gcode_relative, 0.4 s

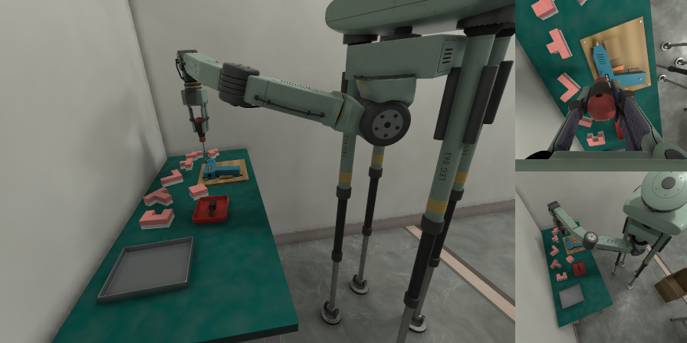R 411 -613 210, 0 -1 -100, -63 78 0, 31. Base. Camera 828 260 414, -57 -72 -41, -76 65 -7

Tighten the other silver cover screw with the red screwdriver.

G91 G1 X0.9 Y-1.3 Z-0.1 A0.1 B0.0 C-51.5 S22.7
